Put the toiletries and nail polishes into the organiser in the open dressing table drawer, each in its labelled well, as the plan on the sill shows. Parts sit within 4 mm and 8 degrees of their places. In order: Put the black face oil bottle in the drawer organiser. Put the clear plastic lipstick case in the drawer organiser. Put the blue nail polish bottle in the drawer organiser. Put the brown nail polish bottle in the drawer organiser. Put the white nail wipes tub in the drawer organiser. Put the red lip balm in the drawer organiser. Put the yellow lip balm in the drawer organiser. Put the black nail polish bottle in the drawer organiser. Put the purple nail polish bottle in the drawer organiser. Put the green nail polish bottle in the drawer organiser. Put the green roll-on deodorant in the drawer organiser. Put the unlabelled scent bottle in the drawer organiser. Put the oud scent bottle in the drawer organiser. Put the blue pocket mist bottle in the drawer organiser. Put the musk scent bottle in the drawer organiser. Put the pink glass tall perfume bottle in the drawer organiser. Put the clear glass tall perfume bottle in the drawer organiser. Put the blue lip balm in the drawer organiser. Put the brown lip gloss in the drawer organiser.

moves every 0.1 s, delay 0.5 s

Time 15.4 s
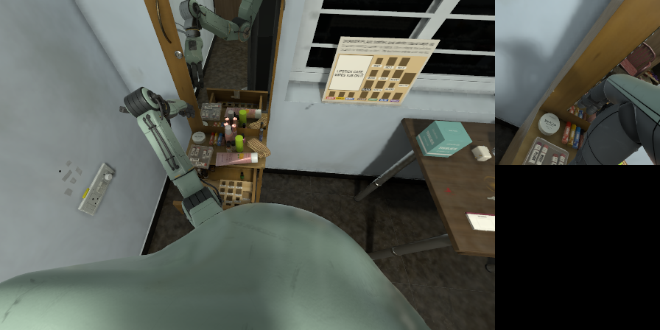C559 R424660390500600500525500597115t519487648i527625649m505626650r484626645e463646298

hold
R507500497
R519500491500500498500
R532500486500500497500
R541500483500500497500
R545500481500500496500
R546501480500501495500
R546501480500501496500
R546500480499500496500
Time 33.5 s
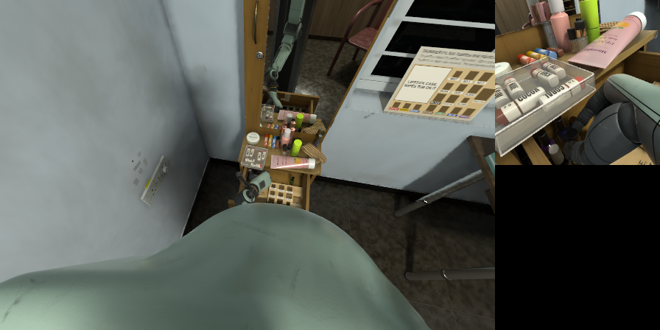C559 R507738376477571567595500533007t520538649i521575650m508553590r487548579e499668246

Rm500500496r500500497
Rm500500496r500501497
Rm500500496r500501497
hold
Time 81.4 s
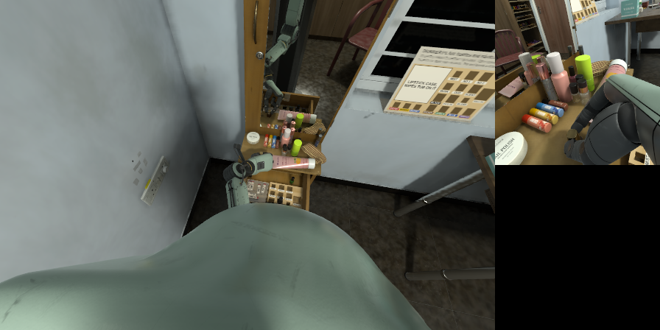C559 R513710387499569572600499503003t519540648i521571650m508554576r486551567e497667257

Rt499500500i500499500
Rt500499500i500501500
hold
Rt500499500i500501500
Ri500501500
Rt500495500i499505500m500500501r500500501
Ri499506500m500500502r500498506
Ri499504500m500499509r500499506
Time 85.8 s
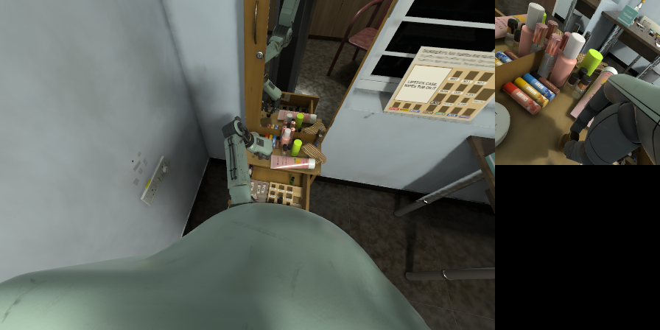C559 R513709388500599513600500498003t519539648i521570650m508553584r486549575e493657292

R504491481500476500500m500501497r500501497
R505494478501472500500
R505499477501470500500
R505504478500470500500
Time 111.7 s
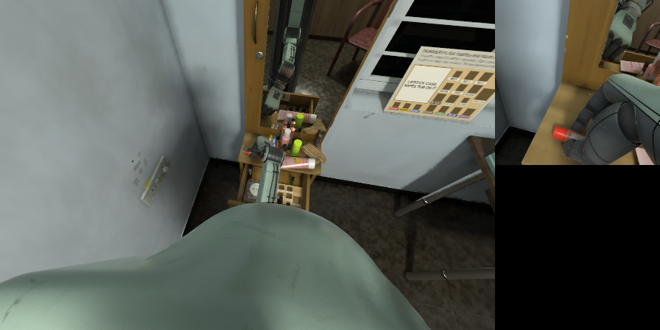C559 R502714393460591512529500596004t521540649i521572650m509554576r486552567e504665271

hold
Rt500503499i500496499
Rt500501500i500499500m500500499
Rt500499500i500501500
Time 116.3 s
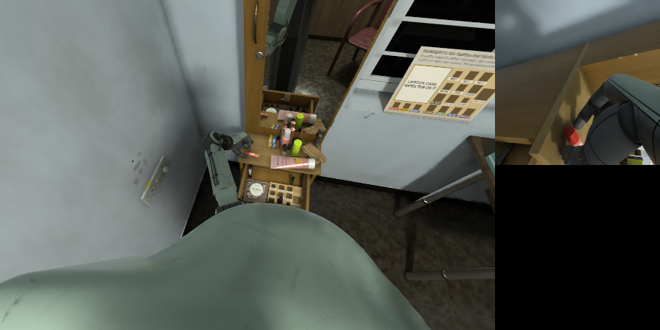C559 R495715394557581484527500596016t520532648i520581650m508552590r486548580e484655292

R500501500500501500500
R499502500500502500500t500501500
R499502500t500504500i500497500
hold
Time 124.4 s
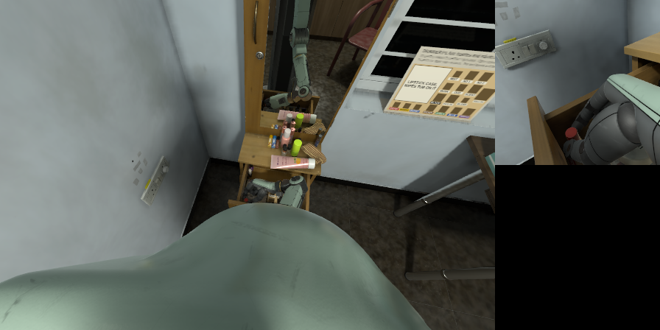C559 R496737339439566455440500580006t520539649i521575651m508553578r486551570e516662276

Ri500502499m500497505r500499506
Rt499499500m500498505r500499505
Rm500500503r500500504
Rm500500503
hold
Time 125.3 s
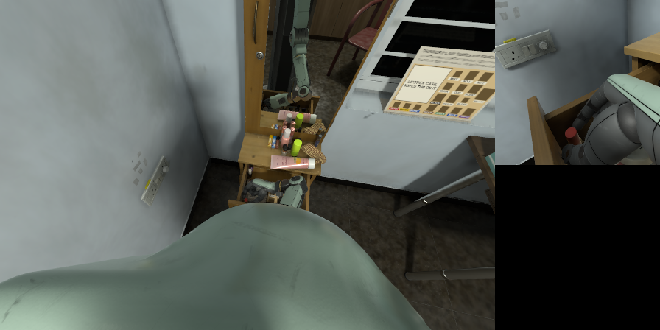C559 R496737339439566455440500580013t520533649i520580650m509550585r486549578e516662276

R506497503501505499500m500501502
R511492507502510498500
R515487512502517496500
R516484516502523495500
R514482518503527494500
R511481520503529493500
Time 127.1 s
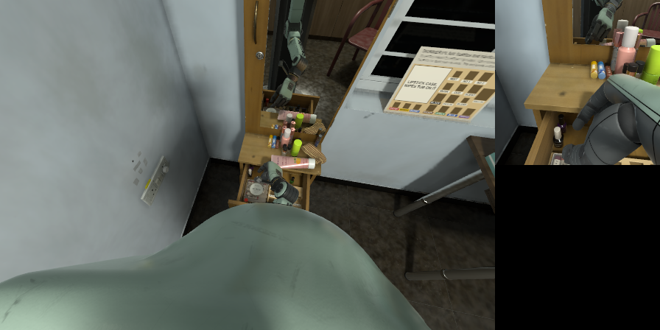C559 R510718363448583522537499593013t519533649i521580650m508552589r486549579e498668241

R505494525497520497500
R506494529497523498500
R508494535496526499500
R508495538495527499500
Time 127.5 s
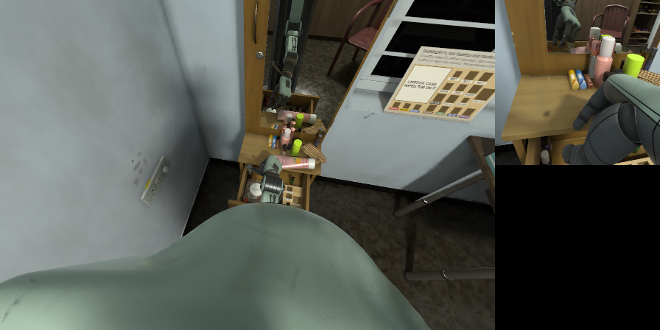C559 R512713371462586534563497578013t519533649i521580650m508552589r486549579e498668242

R508496536495526499500
R508496532496524499500
R507497527496520499500
R505498521496515500500
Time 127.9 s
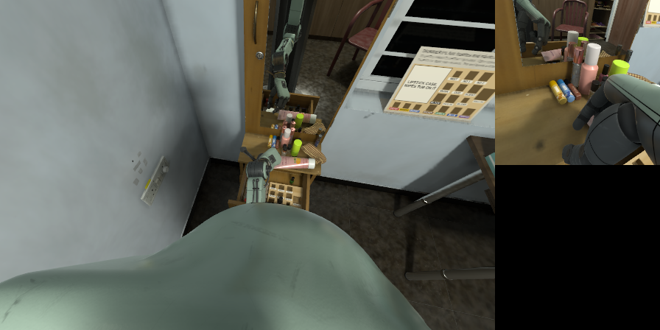C559 R515710383479589541586497552013t519533649i521580650m508552589r486549579e499668255

R502499512498509500500
hold
hold
hold
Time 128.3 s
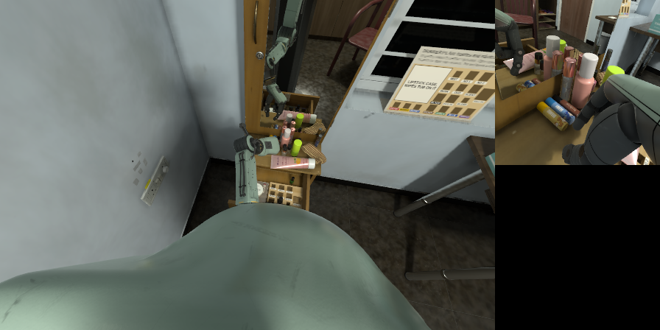C559 R520708399496591540599498515013t519533649i521580650m508552589r486549579e497661281

hold
R503500507499504500500
R504501513498509501500
R504501515498510501500
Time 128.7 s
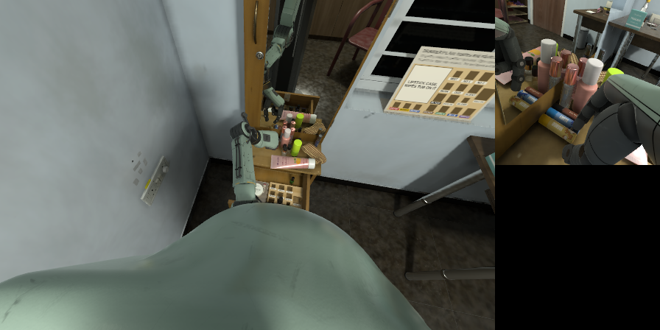C559 R521708405502593538600498500013t519533649i521580650m508552589r486549579e495656293

R504503514498510501500
R503503513499509501500
R502503510499507501500
R500506505499504501500
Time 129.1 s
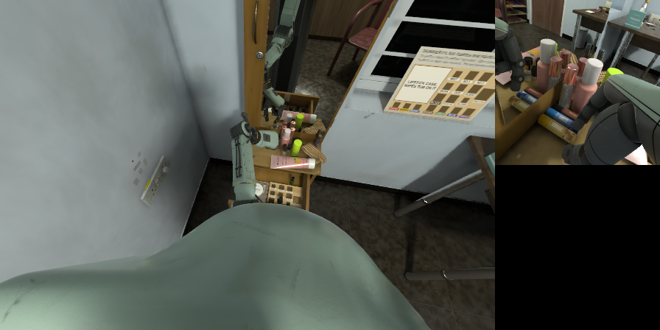C559 R522708406503593537600498498013t519533649i521580650m508552589r486549579e495655295

R499508502
R496507501
R494505501
R494505501
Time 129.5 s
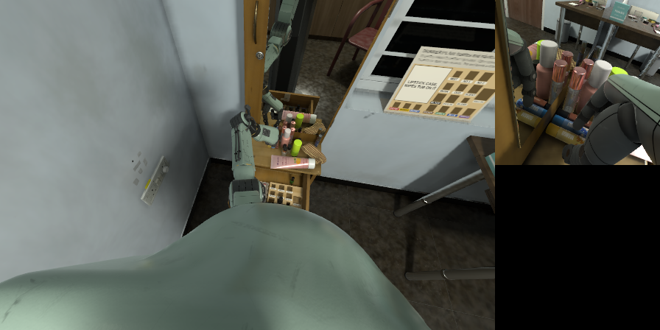C559 R523709411506594535599499484013t519533649i521580650m508552589r486549579e494646308

R496506501
R497506501
R498504500
R499502500
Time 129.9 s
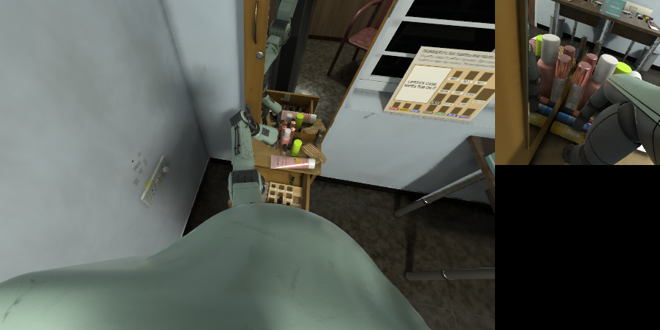C559 R523712413507594533598500479013t519533649i521580650m508552589r486549579e494642313

hold
Rt500503500i500497500
Rt500505500i500496500
Ri500495500
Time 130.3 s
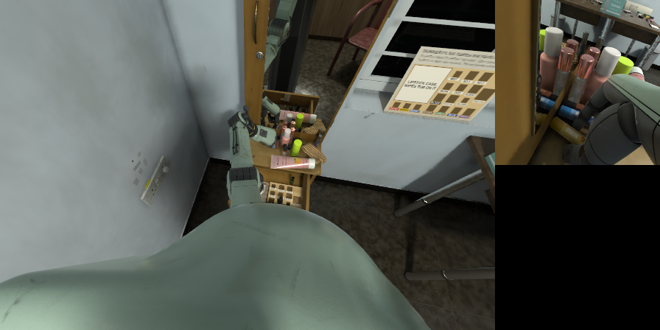C559 R521715414507594533598500479013t519533649i521580650m508552589r486549579e493640314

Rt500505500i501495500
Rt500505500i501495500
Rt499502499i500498499
Rt500507498i500494498m500500498r500500499
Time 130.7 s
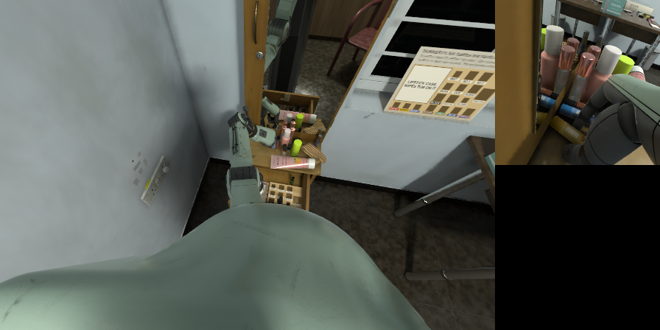C559 R521715414507594533598500479012t519534649i521579650m508552589r486549579e493640315

Rt500512496i501490497m500500496r500500496
Rt501513496i502489497
Rt501513496i502489496m500500496r500500496
Rt501510497i501490497m500500496r500500497
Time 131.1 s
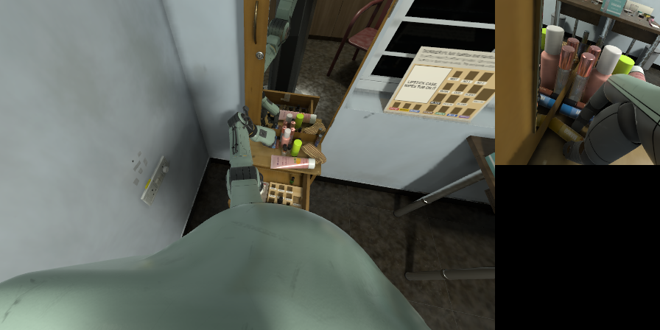C559 R521715414507594533598500479006t520538649i521574650m508552589r486549579e493640315

Rt501506499i500494499m500500496r500500497
Rt501505499i500495499m500500496r500501497
R499499499500497499500m500500496r500501497
R497496496500492500500
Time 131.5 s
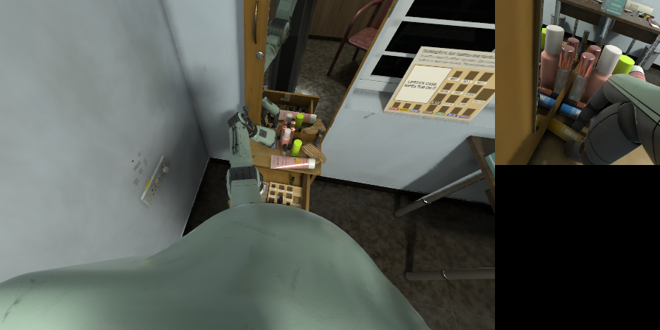C559 R521715414507594533598500479004t519540648i521573650m508552586r486549576e493640315

R495493493500487500500m500501498r500501498
R494492491500484500500i501494498
R494492490500481500500t502507498i501493498m500501499
R493493489501478500500t502509498i501492498m500500499r500501499
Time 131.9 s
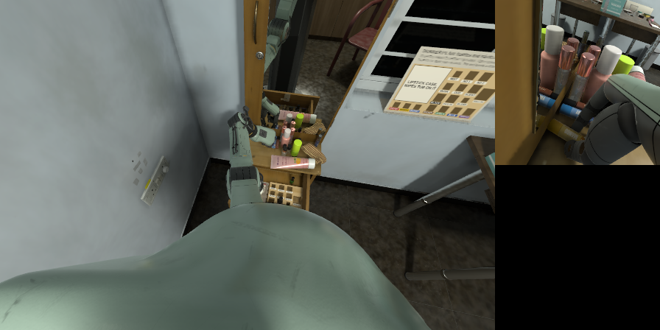C559 R521715414507594533598500479004t519540648i521574650m508552582r486549573e493640315

R491496487501474500500t502510497i501490497m500500498r500501498
R490498485500470500500t502511497i502489497
R490499485500469500500t502512497i502488496
R490499486501470501500
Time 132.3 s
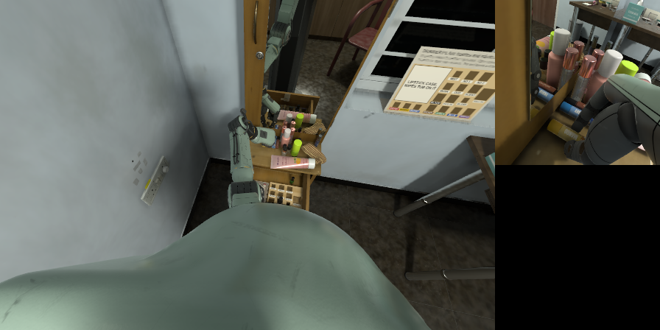C559 R518713411501594533600500497005t519539649i521574650m508553578r486551570e494649304

R489500486501471501500
R490501487501471501500
R490501488500472501500
R490503488500473501500
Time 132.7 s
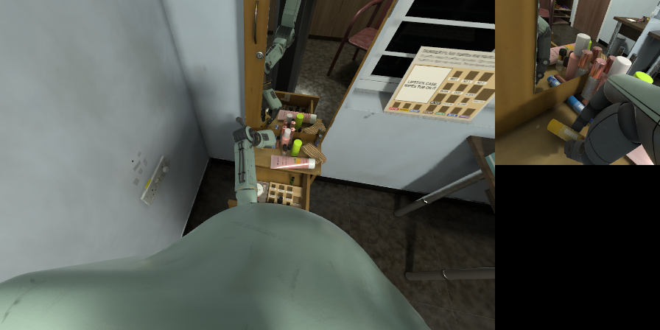C559 R514711405489594531594500535004t520540648i521573650m508554576r486552568e497659287

R491505489501474501500
R492507490500477501500
R494507493500483501500
R496506496500490501500
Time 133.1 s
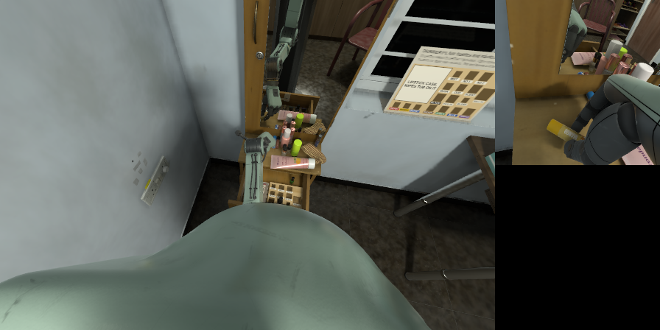C559 R509711400477594524573500568004t519540649i521573650m508554576r486552568e500664275

R498505498
R500503499500499500500t503509498i501492498
R501502500t503505499i500496499
R500501500m500500501r500500501
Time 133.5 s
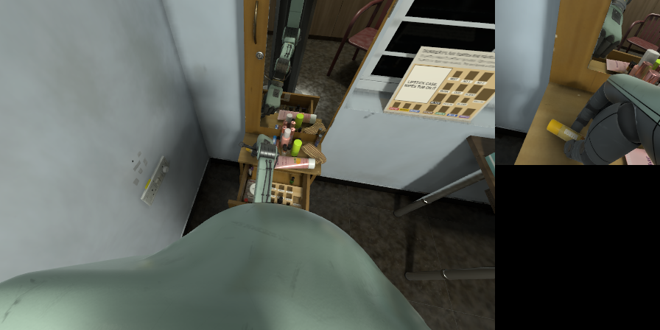C559 R504713393469594513537500593004t519540649i521573650m508554576r486552568e503665271

Rr500499502
Rt501505499m500500502
hold
hold
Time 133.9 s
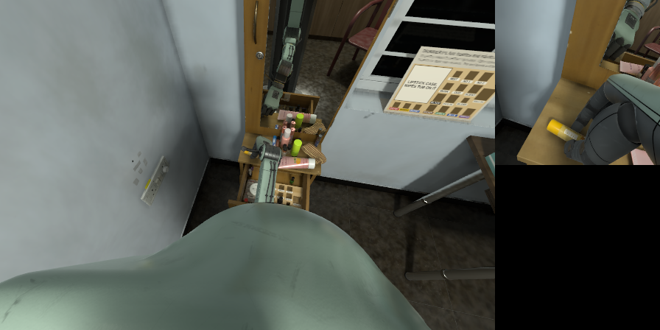C559 R503715392467594510528500596004t519540649i521573650m508554576r486552568e503664271

Rt500503499i500497499
Rt500501500i500499500m500500499
Rt500499500i500501500
hold
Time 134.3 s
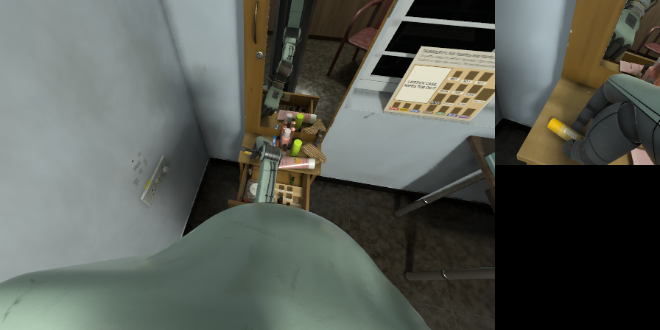C559 R503715392467594510528500596005t521539649i521574650m508553578r486551569e503664271

Rt500499500i500501500
Rt501499500i500501500
Rt500496500i499504500
Rt500494500i499506500m500499505r500499504
Rt499495500i499504500m500500505r500499506
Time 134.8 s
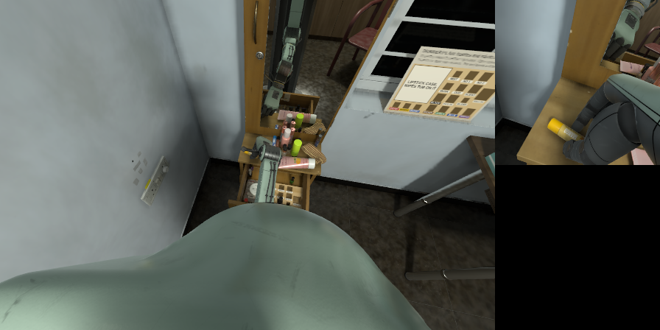C559 R503715392467594510528500596007t521538649i521575650m508554577r486551569e503664271

Rm500500504r500499507
Rm500498505r500499506
Rm500498505
Rm500499505r500499502
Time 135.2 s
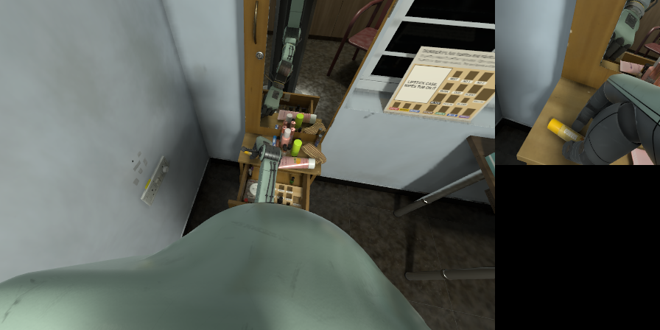C559 R503715392467594510528500596009t521537649i521577650m508553577r486551569e503664271

hold
Rm499501502r500500501
Rm499501502
hold
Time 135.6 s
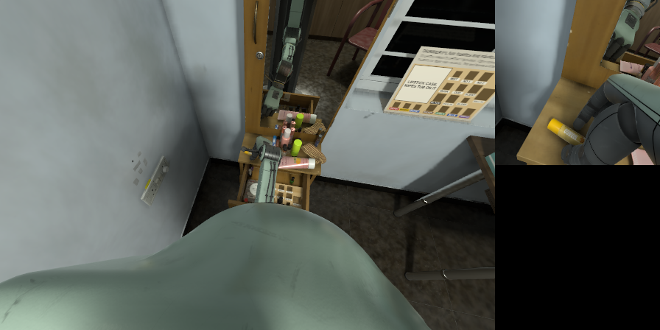C559 R503715392467594510528500596016t520532649i520581650m508552583r486549577e503664271

R499500501499500497500
R495499502497502490500
R491498503494504484500
R490498504493505480500
R489499505492505477500
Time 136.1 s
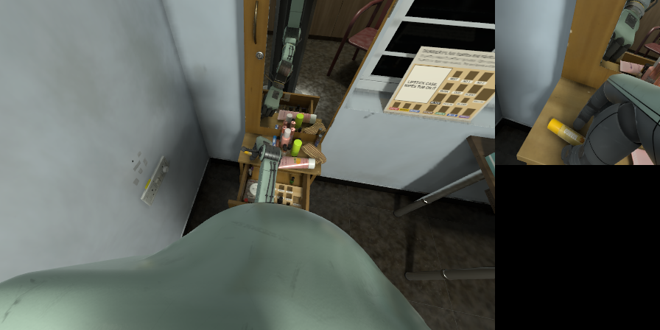C559 R503715392467594510528500596015t520532649i520581650m508552588r486549580e503664271

R489500505491505476500
R489500505490505475500
R488501506490505475500
R488501506490505476500
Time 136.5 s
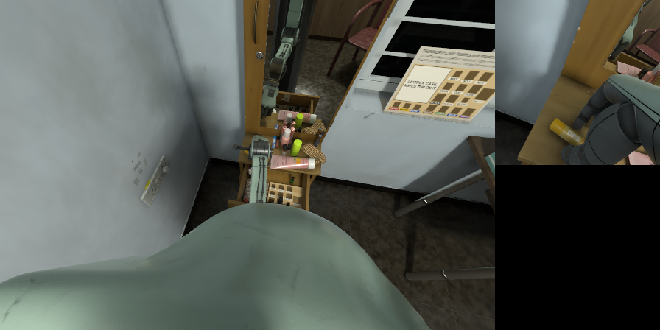C559 R502715393484599505532501595016t520532649i520581650m508552589r486549580e501664273

R490501505490504480500
R492501504491504483500
R493502504493504485500
R494502503494503487500
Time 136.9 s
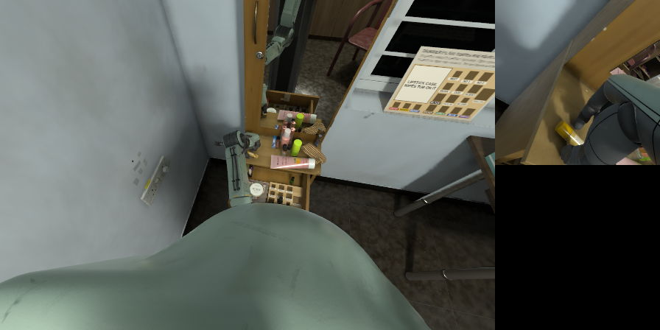C559 R499715394520598491539500592016t520532649i520581650m508552589r486549580e494660283

R495502502494502490500
R496501503495502491500
R497500502497501494500
hold
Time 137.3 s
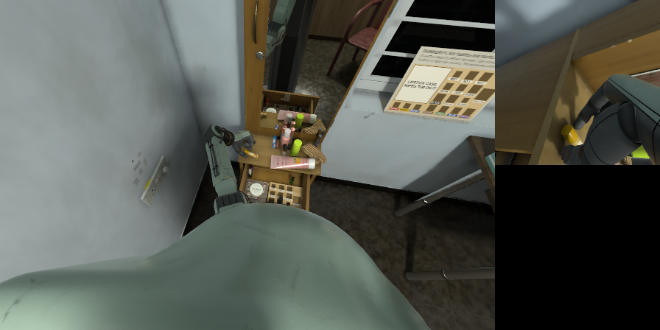C559 R496715396546585476546500589016t520532649i520581650m508552589r486549580e484652297

R500500499499500500500
hold
R500500500500500500500
hold
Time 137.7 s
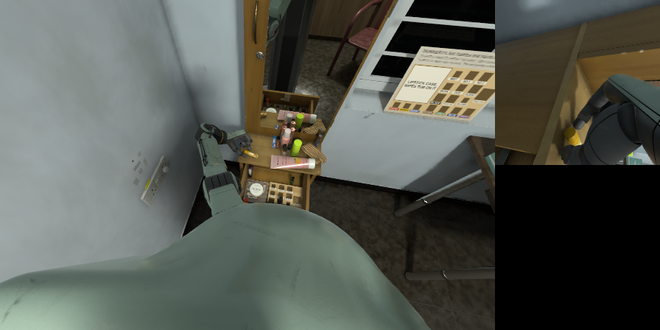C559 R494715397558575468549500587016t520532649i520581650m508552589r486549580e476642309

hold
R500500500500501500500
R500501500500502500500t499502500i500498500
R500501501t500505500i501494500
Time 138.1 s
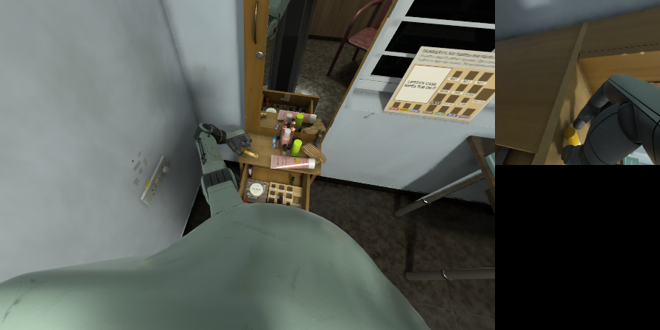C559 R494715397558574467549500587016t520532649i520581650m508552589r486549580e475640311

Rt500506500i501493500
Rt500506500i501493500
R500501499t500505500i501493500
Rt500505500i501493500
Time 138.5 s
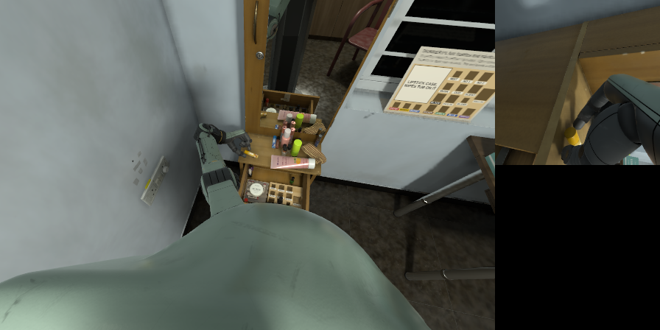C559 R494715397558574466550500587016t520532649i520581650m508552589r486549580e475639312

Rt500503499i501495499
Rt500508497i501491496m500500498r500500498
Rt501513496i502486495m500500496r500500496
Rt501513496i502486495
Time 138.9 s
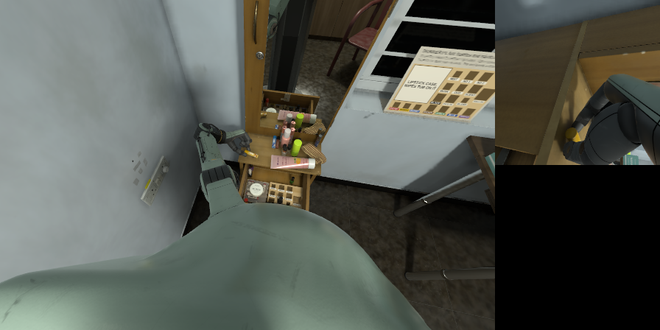C559 R494716397558574466551500586006t520538649i521574651m508552589r486549580e475638313

Rt501513496m500500496r500500496
Rm500500496r500500497
Rr500500497
Rm500500496r500501497
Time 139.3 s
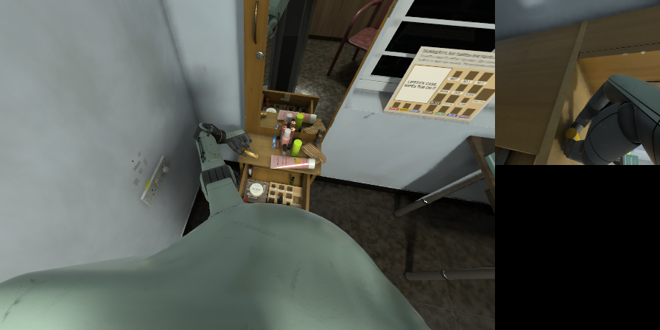C559 R494716397558574466551500586004t520539649i521573650m508552588r486549579e475638313

R500499497500499501500
R500496493501497502500m500500496r500501497
R501493489501496503500t501511497i502488496m500500497r500501497
R502491487502495504500t501510497i502489497m500501497r500501497
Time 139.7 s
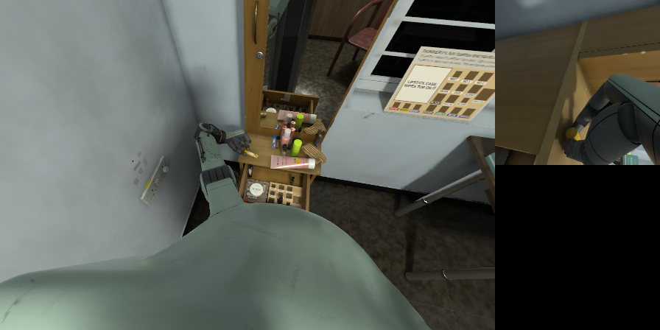C559 R494716397558574466551500586003t520540648i521573650m508552583r486549574e475638313

R503491486502495505500t501511497i502488497r500501498
R502492485501495505500t502513496i502487496m500501498r500501499
R502492486501494504500r500501499
R503494484502493506500
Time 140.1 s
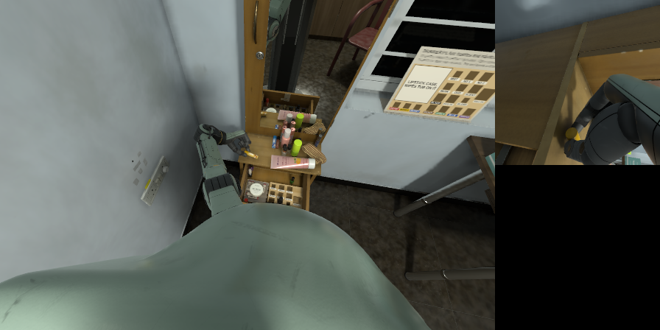C559 R494715395557576469548500588003t519540649i521572650m508553579r486550570e476643308

R504496480503491509500
R505497478503491510500
R505498478503490511500
R506502475503487515500
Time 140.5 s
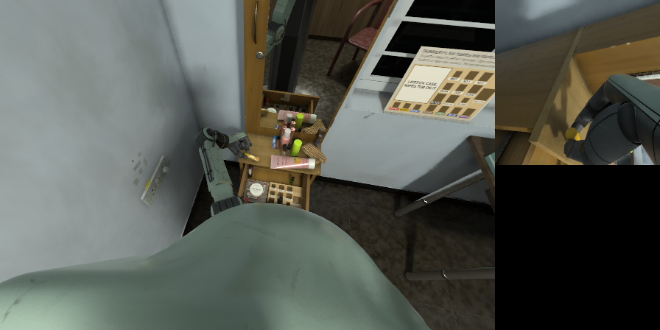C559 R494711389554581475540501591004t520540649i521572650m508554576r486551568e482654294

R507505472502485519500
R508506473502485520500
R508507475502485519500
R507508477500486518500
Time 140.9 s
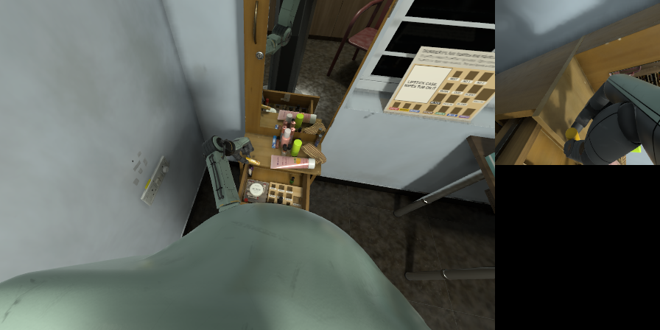C559 R496709381545588486527501596004t520540649i521572650m508554576r486552567e489662278

R507508479499487518500
R507508480498487518500
R508509479497486518500
R508509478496485518500
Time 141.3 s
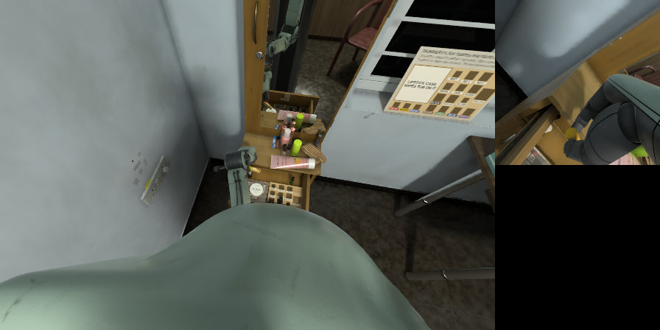C559 R497712370521598497504502600004t520540649i521572650m508554576r486552567e497667259

R508510478494484520500
R508512477492483521500
R508513478491483520500
R508514479490484519500
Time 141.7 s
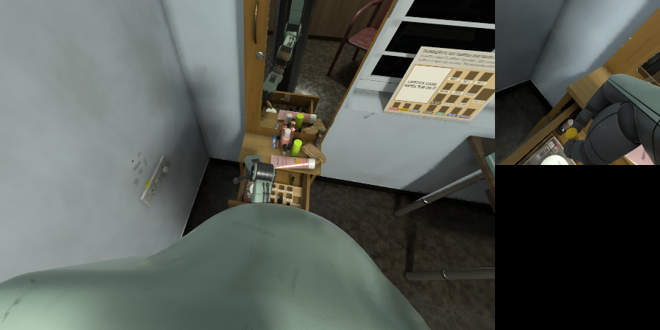C559 R499715360495600497483502598004t520540649i521572650m508554576r486552567e499668249

R507514481489485517500
R506515485490486514500
R505515488491488512500
R505514490491489511500
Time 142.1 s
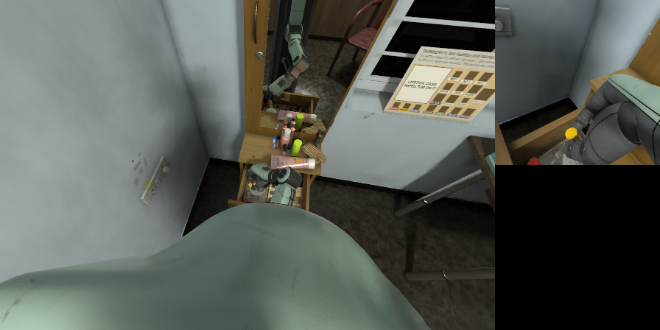C559 R502719349468593485458500591004t520540649i521572650m508554576r486552567e502668252

R505514491491490509500
R504512493493492507500
R502506497496495503500
hold
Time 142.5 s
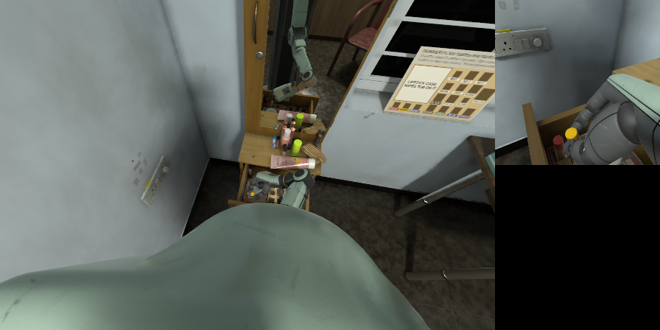C559 R503725341452580464440499580004t520540648i521572650m508554576r486552567e510666265

Rt501512497
Rt501508498i501491497
Rt501505499i501494498m500500501r500500501
Rt501506498m500500502
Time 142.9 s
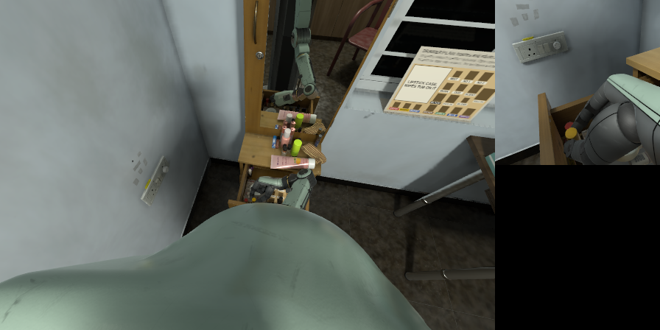C559 R505730336447568450430499571004t520540648i521572650m508554576r486552567e518661278

Rr500499502
R499500500498500499500m500500502
R499501501497500498500
R499502501
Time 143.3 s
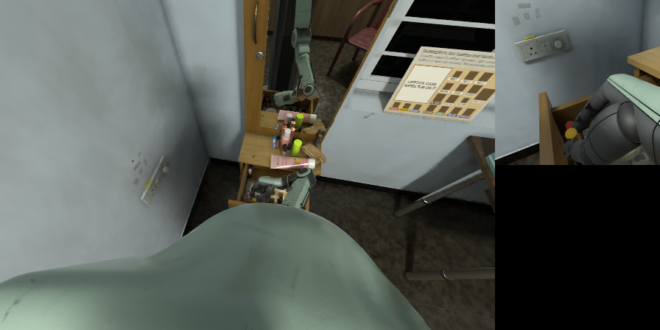C559 R505730337448569449429499571005t520539649i521572650m508554576r486552567e519660279

R500503501
R500503500
R500503500
R500504500
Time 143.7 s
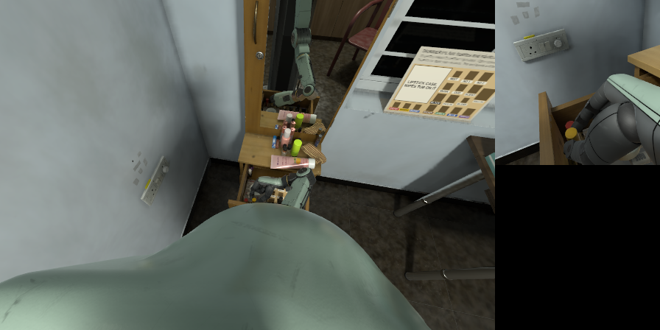C559 R505730337449568448429501571005t520539648i521573650m508554578r486551569e519660280

R501503500
R501502500
hold
hold
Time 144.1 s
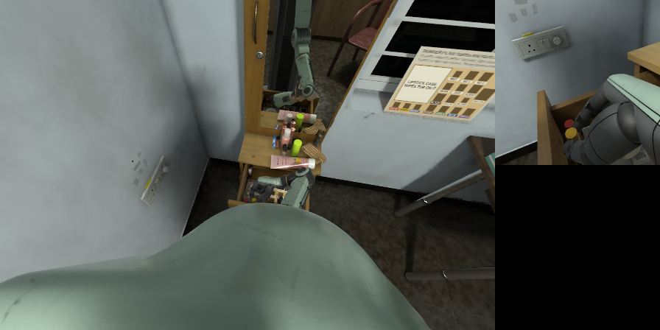C559 R505731337450568447429503571005t520539648i521573650m508554578r486551569e519659280

R500503500
R499506500
R500507500
R500506500
